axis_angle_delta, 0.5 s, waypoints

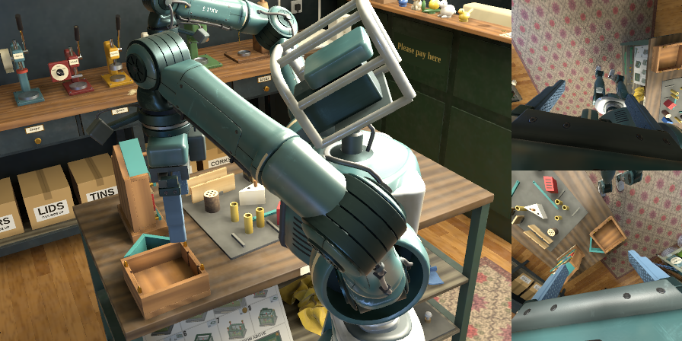R 370 -319 505, 2 0 -100, 5 100 1, 110. L 327 228 535, 0 0 -100, 0 -100 0, 110. Base. Camera 256 877 935, -5 -88 -48, -100 9 -5

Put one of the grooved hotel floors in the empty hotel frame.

right position: -0.3 -12.1 0.2; rotation: 0.20 -0.21 -0.96 33.0
left position: 0.0 0.0 0.0
base: 0.0 0.0 0.0
